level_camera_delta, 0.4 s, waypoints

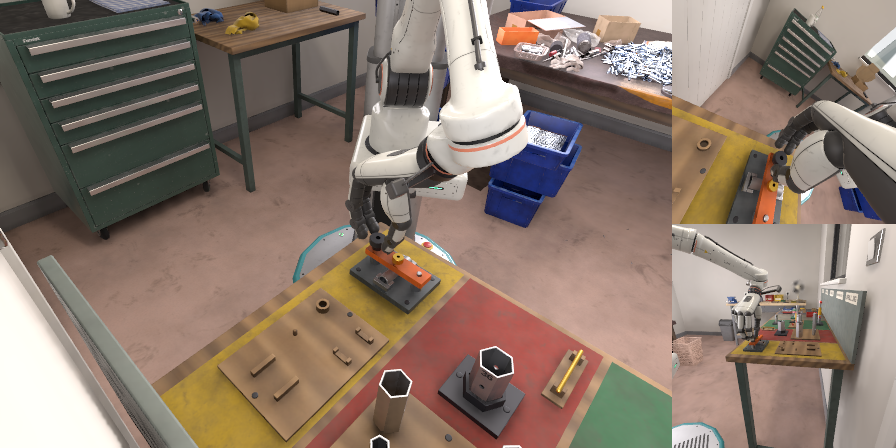R 83 479 546, 1 100 0, -58 0 82, 30, tips 20 41 176, 34 92 178, 8 92 177, -14 61 82, -31 59 74. Base. Camera 556, 2 64 77, 100 -2 0

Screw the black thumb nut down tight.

R500499501500407501501t501499500i500500500m500500500r500498509l501497509 B500500500
